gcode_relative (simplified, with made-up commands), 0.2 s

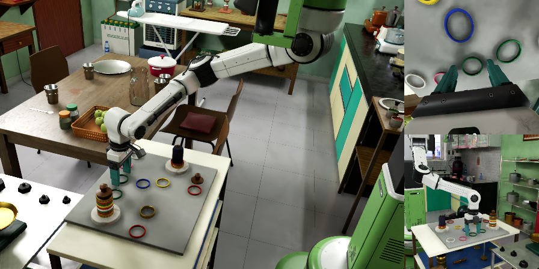R 844 168 29, 0 0 -100, 1 100 0, 68. Base. Camera 335 1036 817, 22 -83 -52, -95 -30 8

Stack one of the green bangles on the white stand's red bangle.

G91 G1 X-0.2 Y-0.3 Z-1.3 A0.0 B0.0 C0.0 S45.2
